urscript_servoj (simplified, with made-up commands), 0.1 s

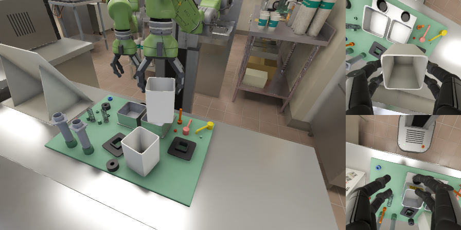R joints -18 -36 50 104 107 163 27, 331 -119 994, 0 0 -100, -14 99 0, 53, tips 18 -34 147, 18 34 147, -18 34 147, -18 -34 146. L joints -15 -5 65 60 113 153 54, 525 92 1077, 10 2 -99, -25 97 0, 81, tips 18 50 147, 18 -47 147, -18 -48 147, -18 50 146. Torso joints 840. Base. Camera 965 235 1353, -75 -17 -64, -25 97 4
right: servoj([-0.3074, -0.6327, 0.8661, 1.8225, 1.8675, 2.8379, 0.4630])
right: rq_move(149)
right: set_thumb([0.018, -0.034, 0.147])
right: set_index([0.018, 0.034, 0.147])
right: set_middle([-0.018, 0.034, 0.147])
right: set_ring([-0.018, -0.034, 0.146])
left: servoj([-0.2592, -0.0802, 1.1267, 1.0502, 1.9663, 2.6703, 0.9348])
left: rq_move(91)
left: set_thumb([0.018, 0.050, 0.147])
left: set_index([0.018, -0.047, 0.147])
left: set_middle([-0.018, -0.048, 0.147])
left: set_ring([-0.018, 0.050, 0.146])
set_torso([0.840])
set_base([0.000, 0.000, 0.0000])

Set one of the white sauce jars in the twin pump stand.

right: servoj([-0.3079, -0.6162, 0.8381, 1.8392, 1.8513, 2.8544, 0.4479])
right: set_middle([-0.018, 0.034, 0.146])
left: servoj([-0.3276, -0.2563, 1.2000, 1.0991, 2.0732, 2.5684, 0.8733])
left: rq_move(122)
left: set_thumb([0.018, 0.039, 0.147])
left: set_index([0.018, -0.030, 0.146])
left: set_middle([-0.018, -0.030, 0.146])
left: set_ring([-0.018, 0.029, 0.145])
set_torso([0.841])
set_base([0.000, 0.000, -0.0002])
